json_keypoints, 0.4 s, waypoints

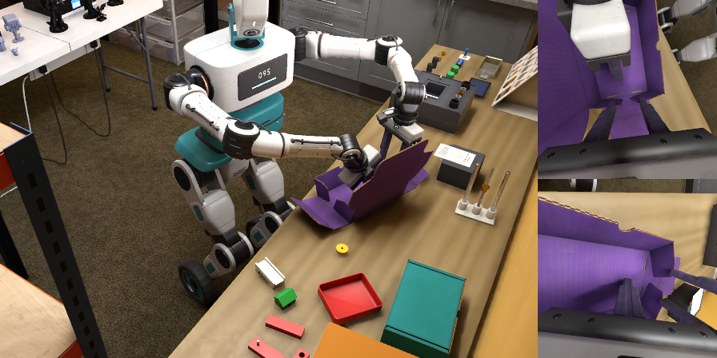R 524 120 17, 7 55 -83, 11 82 56, 0. L 523 187 81, -7 0 -100, -99 15 7, 55. Base. Camera 1157 -957 1064, -54 53 -65, 68 73 2
{"right": {"points": [515.9, 53.4, 116.7, 523.2, 111.4, 11.5, 525.4, 127.8, 22.6]}, "left": {"points": [531.9, 187.0, 200.2, 486.2, 192.4, 83.2, 560.1, 180.9, 77.9]}, "base": [0.0, 0.0, 0.000]}

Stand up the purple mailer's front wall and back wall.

{"right": {"points": [518.4, 52.8, 109.8, 525.2, 109.1, 3.6, 527.5, 126.1, 14.6]}, "left": {"points": [524.5, 187.8, 180.0, 508.7, 188.2, 59.0, 553.2, 181.3, 61.5]}}
